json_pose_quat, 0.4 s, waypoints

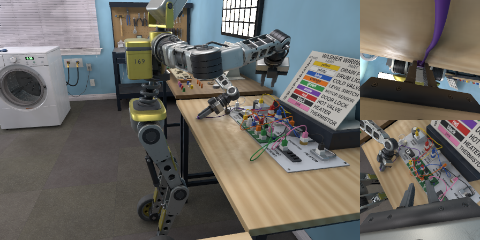R 414 -321 269, 26 52 -81, 90 -44 0, 28. L 246 2 17, -82 6 -57, -8 -100 1, 17. Base. Camera -142 -1190 515, 21 90 -39, 97 -22 0
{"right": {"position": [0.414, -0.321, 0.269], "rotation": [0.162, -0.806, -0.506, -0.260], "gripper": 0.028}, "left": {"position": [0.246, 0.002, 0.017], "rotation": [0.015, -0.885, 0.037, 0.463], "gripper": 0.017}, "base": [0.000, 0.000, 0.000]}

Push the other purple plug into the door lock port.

{"left": {"position": [0.248, 0.002, 0.053], "gripper": 0.000}}
